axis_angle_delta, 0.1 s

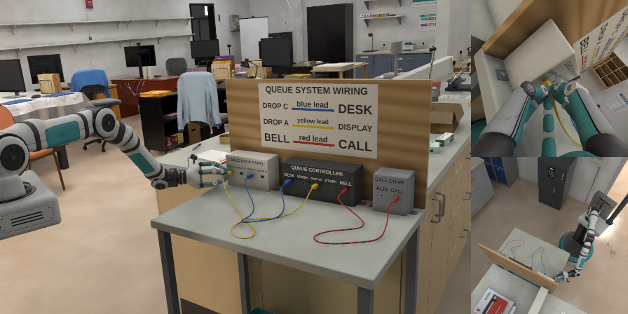R 840 185 919, 86 -50 -2, -50 -87 0, 7, tips 0 -9 145, 12 -3 146, 9 9 146, -9 9 146, -12 -4 147. Base. Camera -31 -1249 1467, 52 81 -28, 82 -56 -7

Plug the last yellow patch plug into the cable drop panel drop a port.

position: 0.8 0.6 0.1; rotation: 0.00 -0.14 0.99 0.4; gripper: 0.0; thumb: 0.0 0.3 -0.1; index: -0.7 0.2 -0.4; middle: -0.7 -0.6 -0.4; ring: 0.7 -0.6 -0.4; little: 0.9 0.3 -0.5
base: 0.0 0.0 0.0
